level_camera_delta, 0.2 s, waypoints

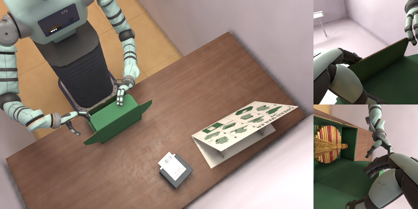R -285 1046 311, 59 71 -38, 56 -1 83, 60, tips 13 3 104, 18 76 105, 4 76 105. L -129 1061 421, -6 25 -97, 11 96 24, 69, tips 13 1 104, 18 -81 105, 3 -80 105. Base. Camera 2051, 3 93 37, 100 -3 0

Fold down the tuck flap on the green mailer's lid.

R500500500500500500501t500500500i500500500m500501500 L497518503509500505487t500500500i500505501m500500500 B500500500
